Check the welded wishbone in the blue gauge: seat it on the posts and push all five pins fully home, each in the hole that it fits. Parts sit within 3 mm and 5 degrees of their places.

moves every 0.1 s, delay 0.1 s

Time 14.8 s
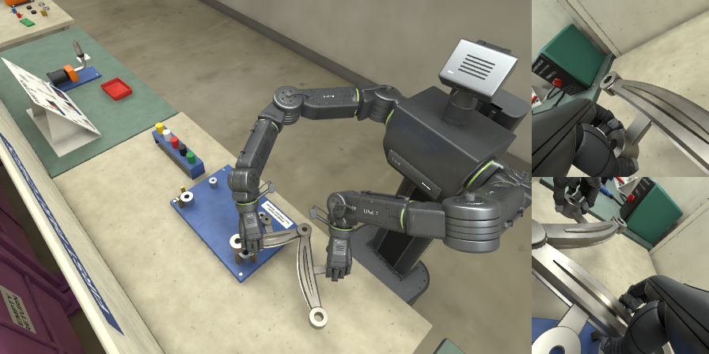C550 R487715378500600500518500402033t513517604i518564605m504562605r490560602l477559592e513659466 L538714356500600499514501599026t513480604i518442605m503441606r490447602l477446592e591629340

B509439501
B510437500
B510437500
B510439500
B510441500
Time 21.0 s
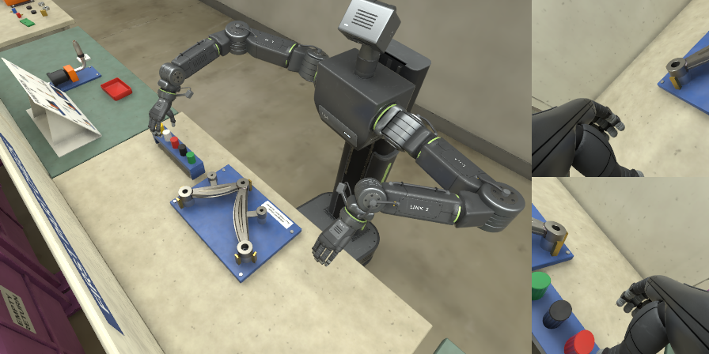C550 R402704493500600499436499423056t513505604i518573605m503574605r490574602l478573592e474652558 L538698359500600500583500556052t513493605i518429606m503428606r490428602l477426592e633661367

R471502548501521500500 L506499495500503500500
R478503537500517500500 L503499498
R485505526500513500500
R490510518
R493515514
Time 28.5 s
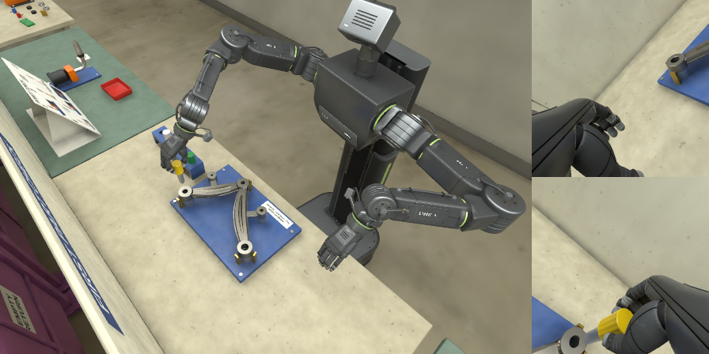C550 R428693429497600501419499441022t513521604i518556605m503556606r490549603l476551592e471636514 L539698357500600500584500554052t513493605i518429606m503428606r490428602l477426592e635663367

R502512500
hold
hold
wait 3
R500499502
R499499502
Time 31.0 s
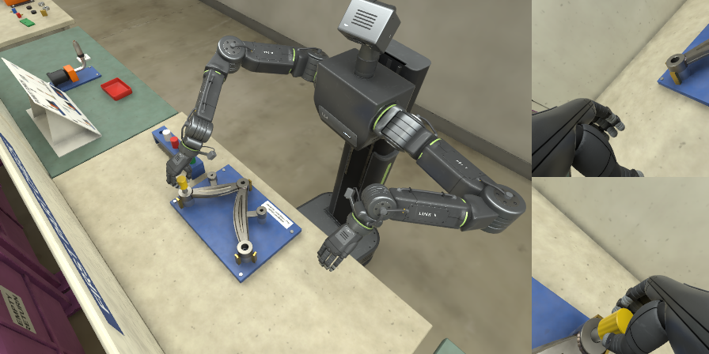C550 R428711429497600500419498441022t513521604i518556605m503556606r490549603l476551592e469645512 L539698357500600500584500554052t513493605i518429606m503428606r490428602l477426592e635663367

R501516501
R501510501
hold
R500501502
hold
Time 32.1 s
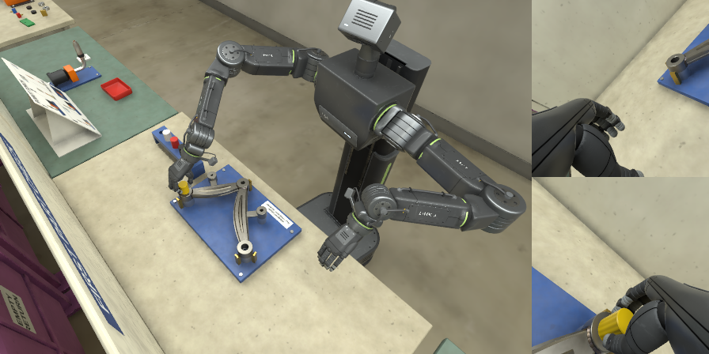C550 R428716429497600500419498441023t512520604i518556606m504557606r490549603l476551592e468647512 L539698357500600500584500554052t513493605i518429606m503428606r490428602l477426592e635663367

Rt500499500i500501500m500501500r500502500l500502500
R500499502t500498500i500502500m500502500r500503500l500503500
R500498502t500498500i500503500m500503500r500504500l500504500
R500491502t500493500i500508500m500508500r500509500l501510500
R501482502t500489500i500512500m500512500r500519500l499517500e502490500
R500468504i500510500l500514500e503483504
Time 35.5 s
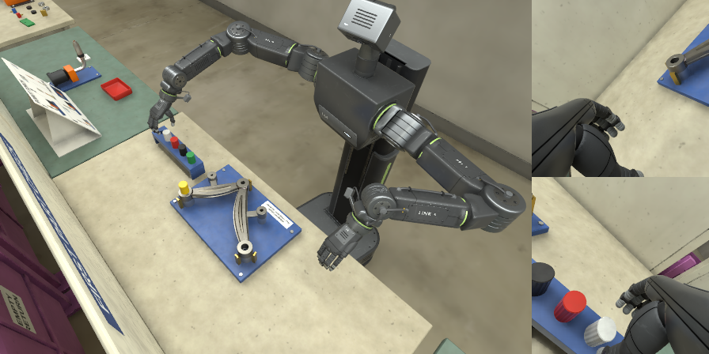C550 R400712500500600500425500434052t513507605i518571606m504571606r490572602l477575592e475654561 L539698357500600500584500554052t513493605i518429606m503428606r490428602l477426592e635662367

hold
hold
hold
R501505500t500505500i500496500m500495500r500495500l500496500
R501511500l500496500
R501517501t500505500i500496500m500494500r500495500l500497500
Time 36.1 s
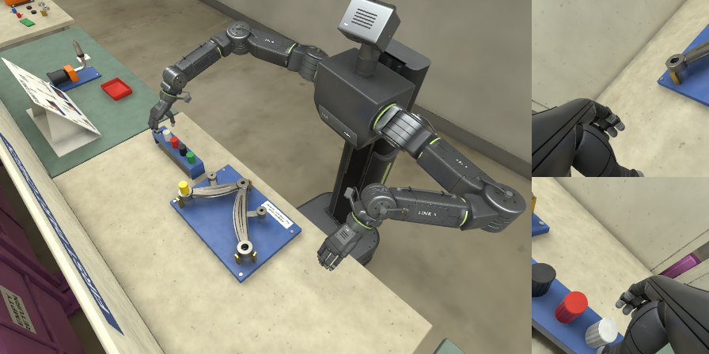C550 R400713500500600500425500434047t513509605i518569606m504569606r490570602l477572593e475654561 L539698357500600500584500554052t513493605i518429606m503428606r490428602l477426592e635662367

R501520501t500504500i500495500m500494500r500495500l500501499
R501519501t500504500i500494500m500494500r500495500l499502498e498504496
R501516500t500504500i500494500m500494500r500495500l499504498e497504495
R501510500t500504500i500494500m500494500r500495500l499507498e498501496
Rt500504500i500493500m500494500r500496500l500506499
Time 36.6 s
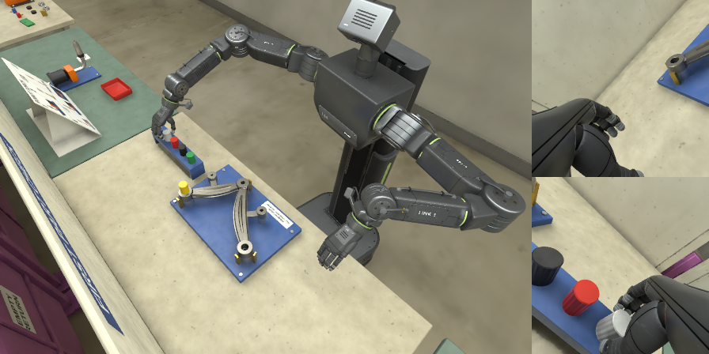C550 R400721500500600500425500434031t513516605i518560606m504558606r490561602l477572592e474657559 L539698357500600500584500554052t513493605i518429606m503428606r490428602l477426592e635662367

Rt500505500i500493500m500494500r500496500
Rt499505500i500493500m500499499r500496500
Rt500501500i499497499m500498499r500494500l500499500
Rt500509498i499494498m500495498r500491500l500498501
Rt501516496i499490497m500493498
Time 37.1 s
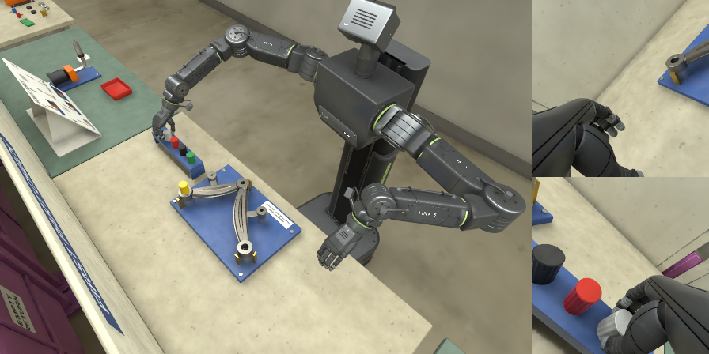C550 R400722499500600500425500434024t513518605i518555606m504555606r490553602l477575592e474656559 L539698357500600500584500554052t513493605i518429606m503428606r490428602l477426592e635662367

R501498501
R501491501t501516496i500489497m500493498r500498500l500501500
R501483501
R501474501
R502468501
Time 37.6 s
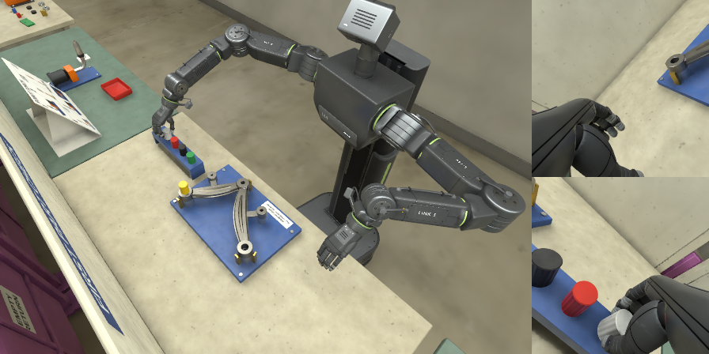C550 R400718500500600500425500434022t513520605i518555606m503555606r490548602l477575592e475655560 L539698357500600500584500554052t513493605i518429606m503428606r490428602l477426592e635662367

R502462501t502518495i499489496
R502458500t502520494i499488496m501492497
R501452500t502523493i499487496
R501450500t502522493e502485499
R501457501e502485498
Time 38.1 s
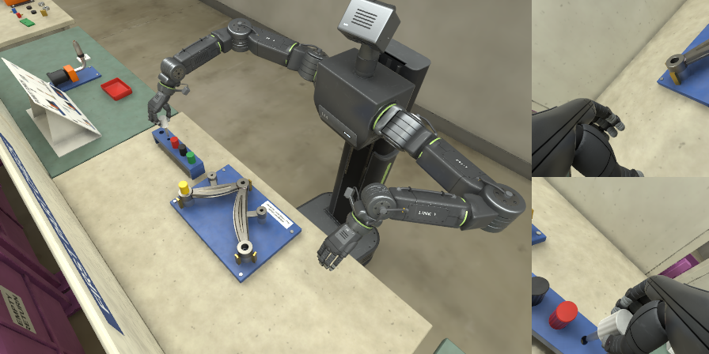C550 R400700500500600500425500434022t513520604i519555606m504555606r490548602l477575592e476651562 L539698357500600500584500554052t513493605i518429606m503428606r490428602l477426592e635662367

R501468500i498486495e501488497
R501481500e501493498
hold
hold
hold
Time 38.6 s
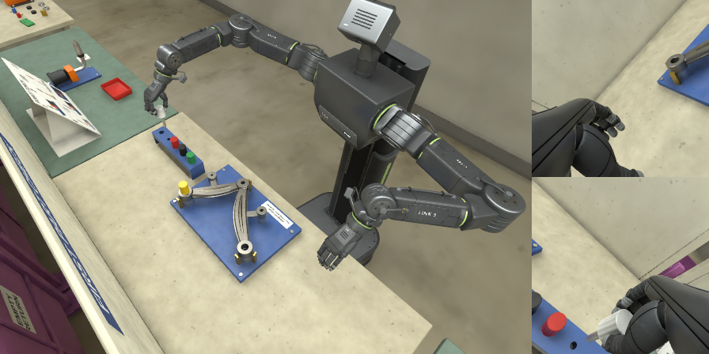C550 R400692500500600500425500434022t513520604i518555606m504555606r490548602l477575592e477648561 L539698357500600500584500554052t513493605i518429606m503428606r490428602l477426592e635662367

R506496495
R513493489
R523490479
R532489470
R540491462e502489498
R545493457e500488494
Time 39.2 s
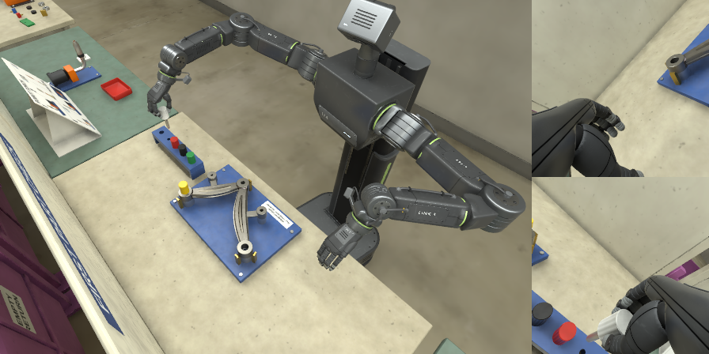C550 R408689492500600500425500434022t513520604i518555606m504555606r490548602l477575592e477645562 L539698357500600500584500554052t513493605i518429606m503428606r490428602l477426592e635662367

R547496454e498487490
R548498453e496487486
R548499453e495486482
R548499454e494485477
R549499454e494484474
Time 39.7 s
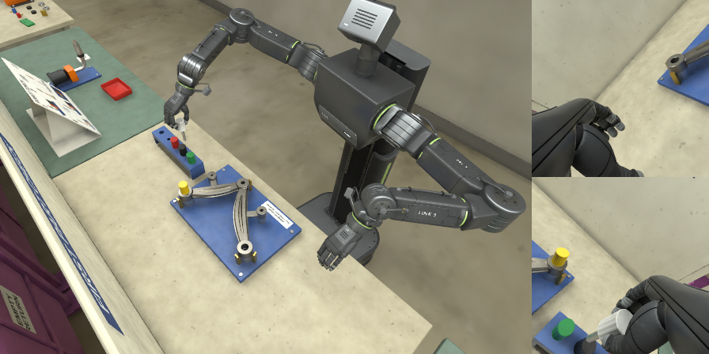C550 R427688473500600500425500434022t513520604i518555606m504555606r490548602l477575592e476639556 L539698357500600500584500554052t513493605i518429606m503428606r490428602l477426592e635662367

R549499453e493484469
R549499453e494482465
R548499454500500501500
R548499454
R548498454
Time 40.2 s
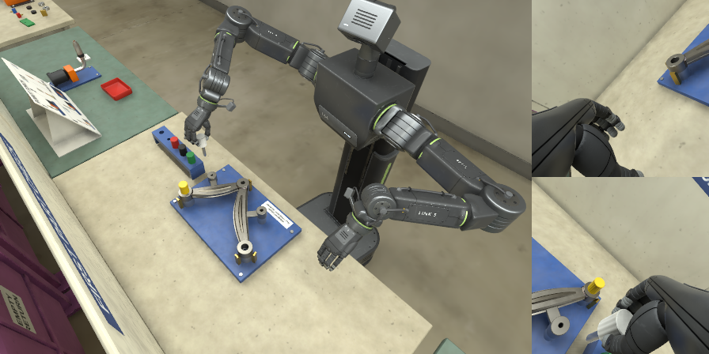C550 R446688454499600501425500434022t513520604i518555606m504555606r490548602l477575592e474633545 L539698357500600500584500554052t513493605i518429606m503428606r490428602l477426592e635662367

R548499454e500484450
R548499454e503484448
R548499454e505486447
R548499454e508489445
R547499455e511491445
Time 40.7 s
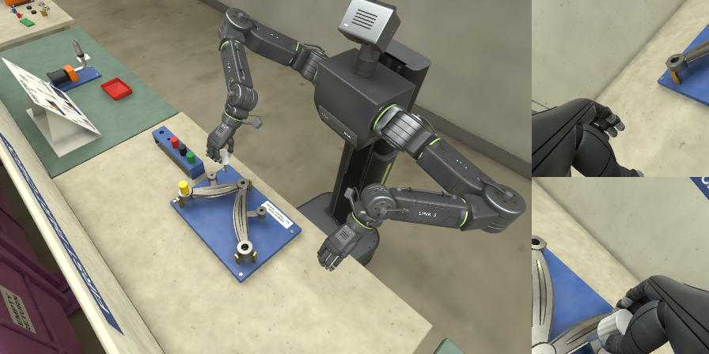C550 R468688432498600501424499434022t513520604i518555606m504555606r490548602l477575592e475626519 L539698357500600500584500554052t513493605i518429606m503428606r490428602l477426592e635662367

R547499455e515493445
R545499458e516495448
R541500462e517498453
R533502470e515500462
R525506478
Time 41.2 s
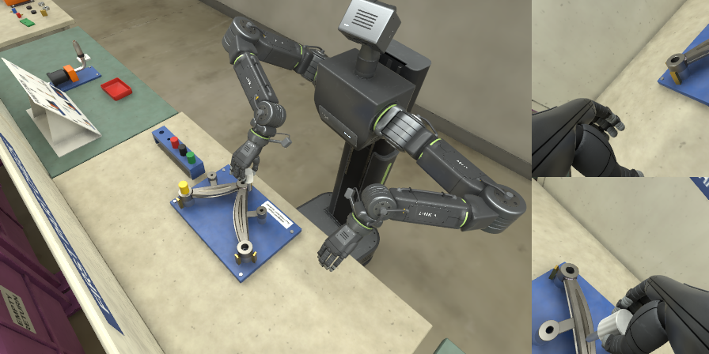C550 R486688414499600501425500434022t513520604i518555606m504555606r490548602l477575592e482623498 L539698357500600500584500554052t513493605i518429606m503428606r490428602l477426592e635662367

R517511485
R512516490
R507518495
R504517498
R502512500
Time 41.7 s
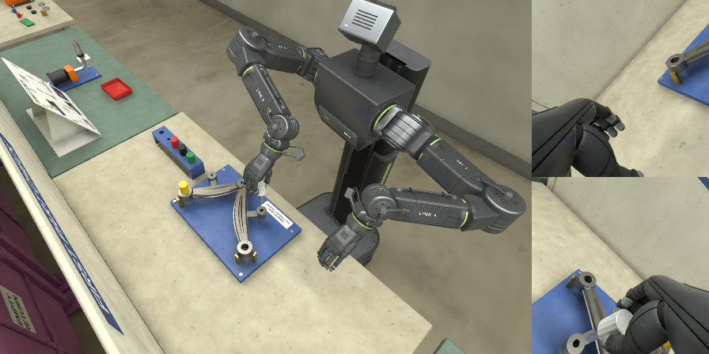C550 R492693408499600501425499434022t513520604i518555606m504555606r490548602l477575592e484626491 L539698357500600500584500554052t513493605i518429606m503428606r490428602l477426592e635662367

hold
hold
hold
R500499502
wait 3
R500499503
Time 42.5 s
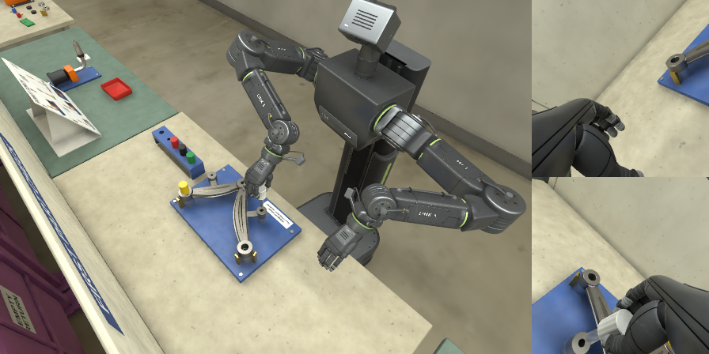C550 R493696407499600501425499434022t513520604i518555606m504555606r490548602l477575592e483627490 L539698357500600500584500554052t513493605i518429606m503428606r490428602l477426592e635662367

hold
hold
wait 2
R500505501500500501500
R499511501
R500515501
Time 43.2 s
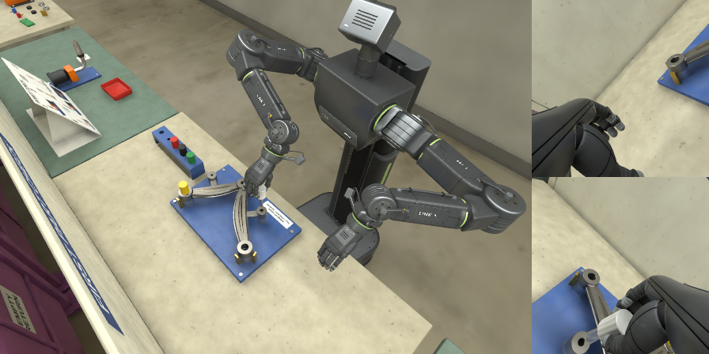C550 R493697408498600501425499434022t513520604i518555606m504555606r490548602l477575592e483628490 L539698357500600500584500554052t513493605i518429606m503428606r490428602l477426592e635662367

R500515501
R500513502
R500513502e500505495
R500513502
R501513502
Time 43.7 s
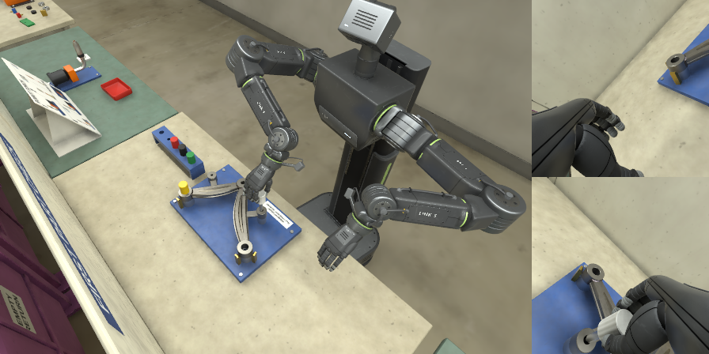C550 R492704408498600501425499434022t513520604i518555606m504555606r490548602l477575592e483631488 L539698357500600500584500554052t513493605i518429606m503428606r490428602l477426592e635662367

R501515501
R500517501
R500519501
R500519502
R500518502
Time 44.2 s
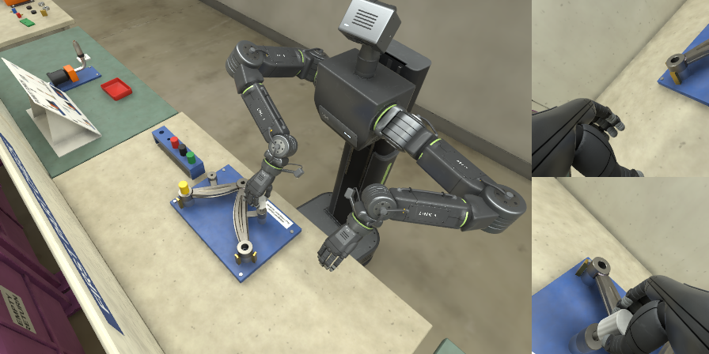C550 R492711408498600501425499434022t513520604i518555606m504555606r490548602l477575592e482635486 L539698357500600500584500554052t513493605i518429606m503428606r490428602l477426592e635662367

R500517502
R500511501
R500506501
hold
hold
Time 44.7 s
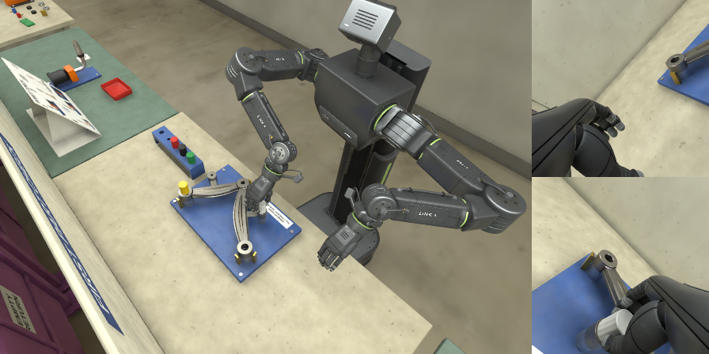C550 R493716408498600501425499434022t513520604i518554606m504554606r490548602l477575592e481638485 L540698357500600500584500554052t513493605i518429606m503428606r490428602l477426592e635662367

hold
R500501502501500500500t501512497i500493498m500496498
R500500502t500501500i500501500m500500501
Rt500499500m500501500r500501500l500501500
Rt500499500i500501500m500502500r500502500l500502499
Rt500498500i500502500m500502500r500503500l500503499
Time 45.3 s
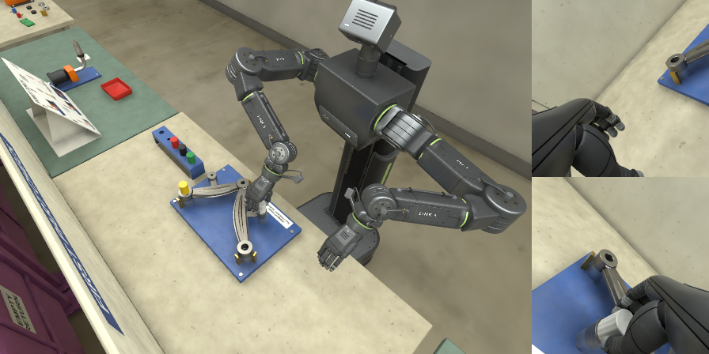C550 R492716408498600502425499434025t513518605i518556606m503556606r490548602l476575592e481638485 L539698357500600500584500554052t513493605i518429606m503428606r490428602l477426592e635662367

R500498501t500498500i500503500m500503500r500504500l500503499
R500490501t500492500i500509500m500509500r500511500l500507497
R500480501t500489500i500513500m500514499r500516500l500508496
R498467504i500511500r500513501
R493459510t500496500r500512500
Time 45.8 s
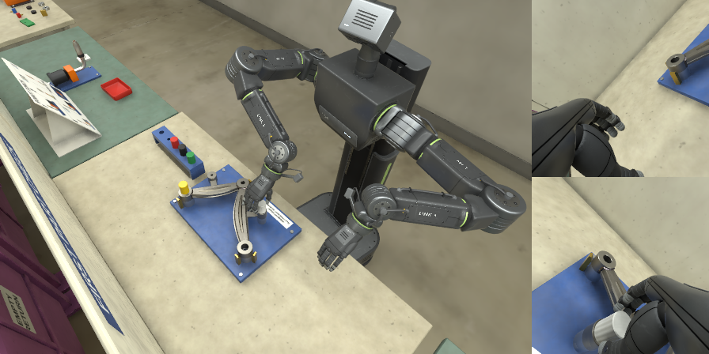C550 R492712408498600502425499434046t513509605i518568606m503568606r490563602l477583589e481635486 L539698357500600500584500554052t513493605i518429606m503428606r490428602l477426592e635662367

R480465522l500502499
R466478536l500501500
R456491545l500499500e480496553
R452497549l500498501e481500557
R451500550500500499500l500498501e484503558
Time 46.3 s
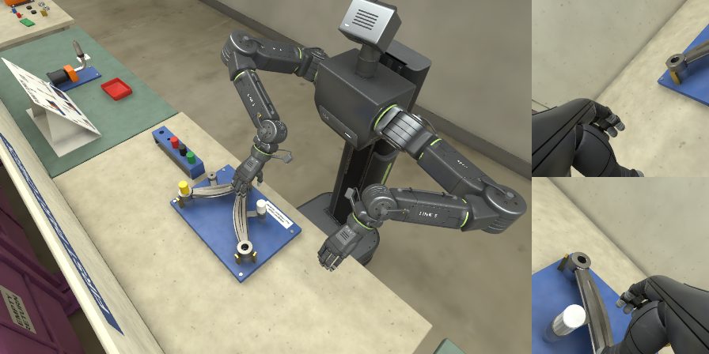C550 R480702419498600501425499434052t513506605i518571606m503571605r490572602l477583588e475631505 L539698357500600500584500554052t513493605i518429606m503428606r490428602l477426592e635662367

R452501549t500501500l500497501e487506558
R452501550l500497502e491508557
R452501550500500500500l500496502e495508556
R452501550l500496502e498510554
R452502550l500496502
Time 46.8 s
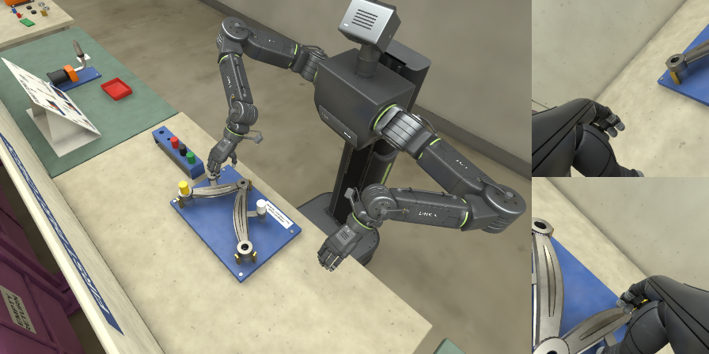C550 R462702438499600501425499434052t513507605i518571606m503571605r490572602l477579590e471633525 L539698357500600500584500554052t513493605i518429606m503428606r490428602l477426592e635663367

R451502550l500496501e500523550
R451501550500500500500
R451502550
R451501550
R452501550
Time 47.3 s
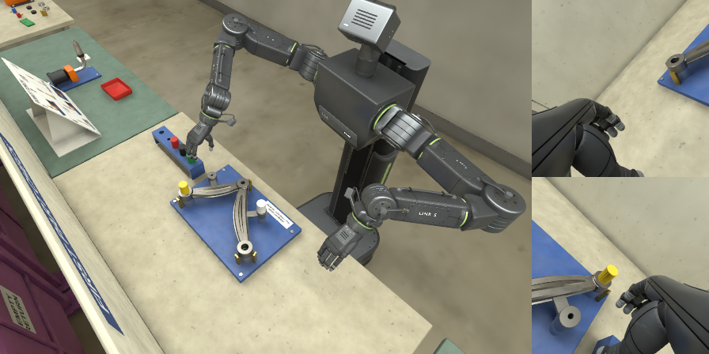C550 R439703460499600500425500434052t513507605i518571606m503571605r490572602l477574592e473643550 L539698357500600500584500554052t513493605i518429606m503428606r490428602l477426592e635662367

R452501550500501500500
R453501549
R454502547500500500500
R460503541500500500500
R467505534
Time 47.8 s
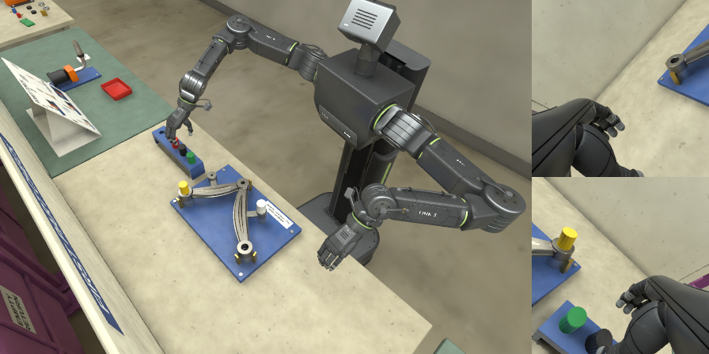C550 R418704480500600500425500434051t513507605i518571606m503571605r490572602l477574592e475649559 L539698357500600500584500554052t513493605i518429606m503428606r490428602l477426592e635662367

R476509525
R484515518
R491518511
R495519506
R498513503
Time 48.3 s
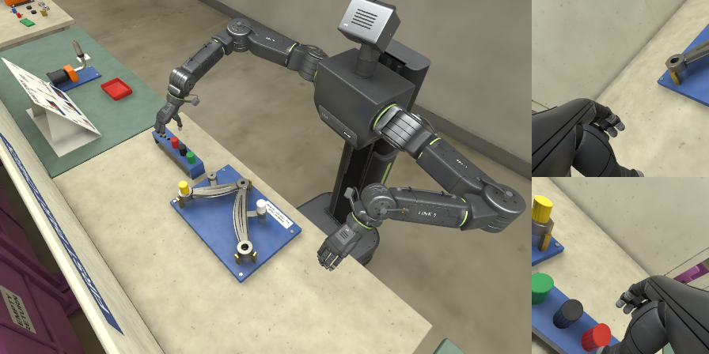C550 R410709489500600500425500434051t513507605i518571606m503571605r490572602l477574592e475652560 L539698357500600500584500554052t513493605i518429606m503428606r490428602l477426592e635662367

hold
hold
hold
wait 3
R502499499
hold
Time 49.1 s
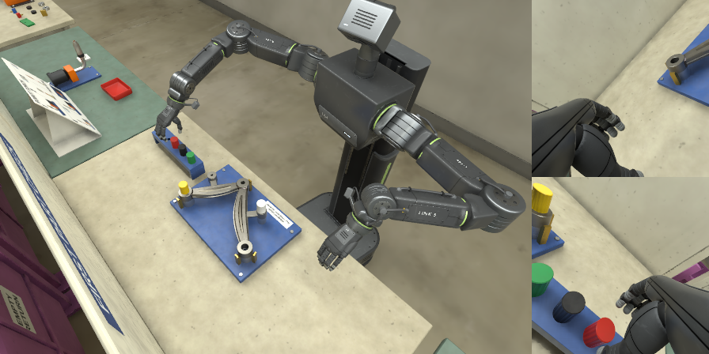C550 R409712490500600500425500434051t513507605i518571606m503571605r490572602l477574592e475653560 L539698357500600500584500554052t513493605i518429606m503428606r490428602l477426592e635662367

hold
hold
hold
R502505501t499504500i500497500m500495500r500495500l500495500
R502512501
R502518501t500504500i500497500m500495500r500495500l500496500
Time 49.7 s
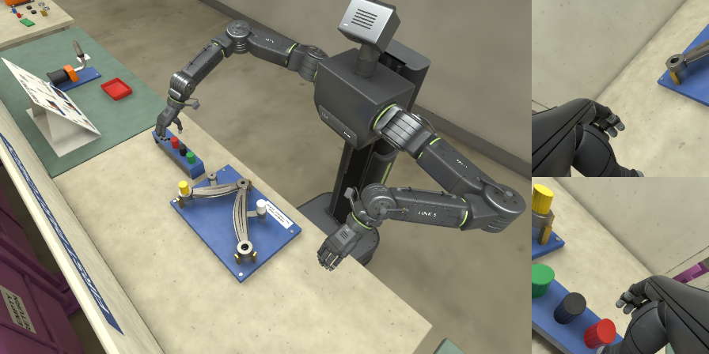C550 R409713489500600500425500434048t513509605i518570606m503569605r490569602l477570592e475653560 L539698357500600500584500554052t513493605i518429606m503428606r490428602l477426592e635662367

R502521501t500504500i500496500m500495500r500495500l500496500
R501520501499500500500t500504500i500495500m500495500r500495500l500495500
R501517501t500504500i500494500m500495500r500495500
R501510501t500504500i500494500m500495500r500495500l500495500
Rt500504500i500493500m500495500r500495500l500495500
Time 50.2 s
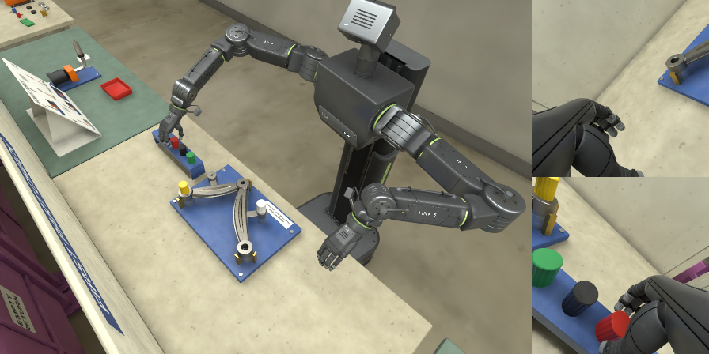C550 R409721489500600500425500434034t513515605i518563606m503561605r490562602l477564592e474656559 L539698357500600500584500554052t513493605i518429606m503428606r490428602l477426592e635662367

R501501500t500505500i500493500m500495500r500495500l500495500
R501500500t500505500i500493500m500495500r500495500l500495500
Rt500505500i500498499m500501500r500495500l500495500
Rt500505499i500495499m500499500r500494500l500493500
Rt501514496i499491497m500497498
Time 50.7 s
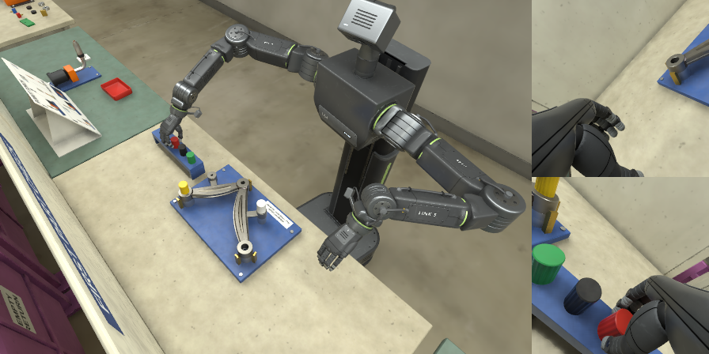C550 R409722489500600500425500434025t513519605i518556606m503557605r490554602l476556592e474656559 L539698357500600500584500554052t513493605i518429606m503428606r490428602l477426592e635662367

Rt501516495i499489497m500495498
hold
R501498501t501516496i500489497m500495499r500498500l501499500
R501491501
R501483501
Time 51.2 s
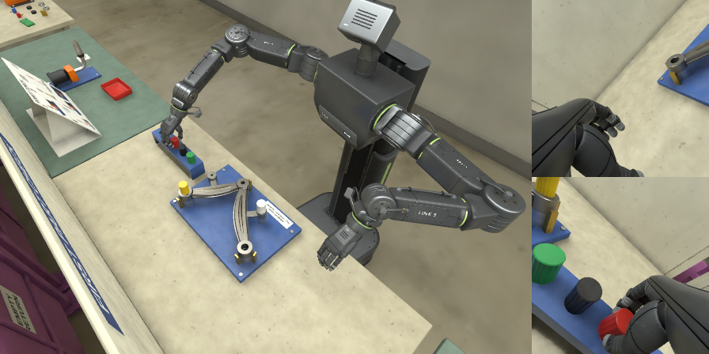C550 R409722489500600500425500434023t512520604i518556606m503556605r490550602l477551592e474656559 L539698357500600500584500554052t513493605i518429606m503428606r490428602l477426592e635662367

R501474500e502491502
R501468500e502488501
R501461500t502516496i498488497m501494498
R501456501t502519495i498487496
R501452501t503521493i499486495m501493497
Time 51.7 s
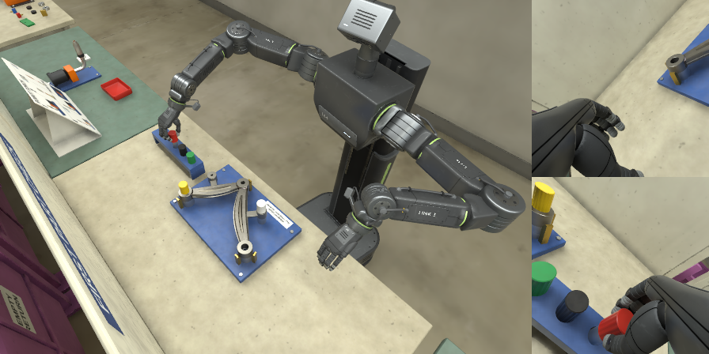C550 R409712489500600499425500434022t512521604i518556606m503556605r490548602l477550592e475653560 L539698357500600500584500554052t513493605i518429606m503428606r490428602l477426592e635663367

R501450500t503522493i499485495
R501457500
R501467500
R501481500
R501490500
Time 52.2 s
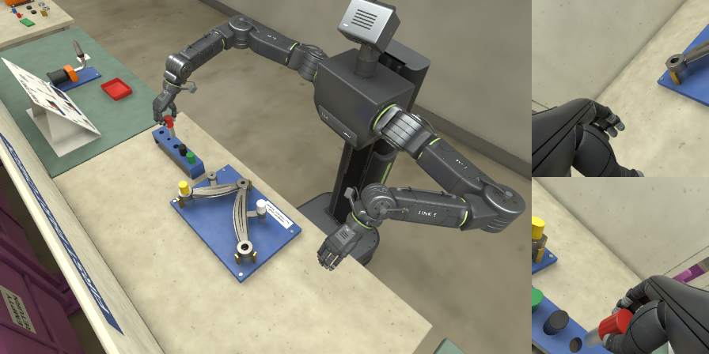C550 R409693489500600499425500434022t513521604i518555606m504556605r490548602l477550592e477648561 L539698357500600500584500554052t513493605i518429606m503428606r490428602l477426592e635663367

hold
hold
hold
R506496494
R511493486e498493494
